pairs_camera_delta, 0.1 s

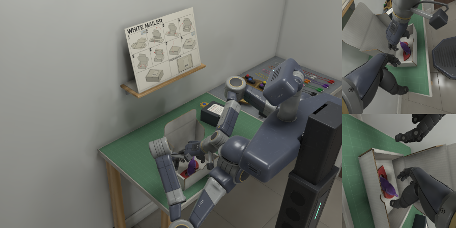R 100 211 1635, 7 50 87, -98 -11 15, 71, tips 15 3 124, 24 90 125, 6 89 125, -10 41 66, -21 39 59. L 2 249 1481, -3 86 51, -29 48 -83, 74, tips 15 -2 124, 24 -91 125, 7 -91 125, -10 -41 66, -22 -39 60. Base. Camera 1952, 1 -81 -58

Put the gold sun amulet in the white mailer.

R: position x=+32 y=-25 z=-16 rotation rx=-1.0 ry=+1.4 rz=+1.5 grip=+1 thumb thumb_x=+1 thumb_y=+0 thumb_z=+0 index index_x=+0 index_y=+0 index_z=+0 middle middle_x=+0 middle_y=+0 middle_z=+0 ring ring_x=+0 ring_y=+0 ring_z=-1 little little_x=+0 little_y=+0 little_z=-1 | L: position x=+0 y=+0 z=+0 rotation rx=+0.0 ry=+0.0 rz=+0.0 grip=-1 thumb thumb_x=+0 thumb_y=+0 thumb_z=+0 index index_x=+0 index_y=+0 index_z=+0 middle middle_x=+0 middle_y=+0 middle_z=+0 ring ring_x=+0 ring_y=+0 ring_z=-1 little little_x=+1 little_y=+0 little_z=+0
